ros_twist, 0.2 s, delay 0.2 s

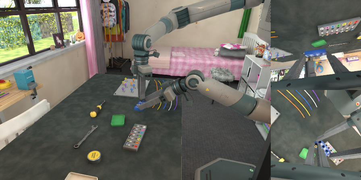R 606 110 146, 0 0 -100, -66 75 0, 10. L 581 143 128, 82 -6 -57, 7 100 0, 79. Camera 385 883 552, 28 -86 -42, -95 -30 -1

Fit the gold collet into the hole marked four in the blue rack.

right_twist: {linear: {x: -0.023, y: 0.070, z: 0.000}, angular: {x: 0.00, y: 0.00, z: 0.48}}
right_gripper: {position: 0.000}
left_twist: {linear: {x: 0.000, y: 0.000, z: 0.000}, angular: {x: 0.00, y: 0.00, z: 0.00}}
left_gripper: {position: 0.065}
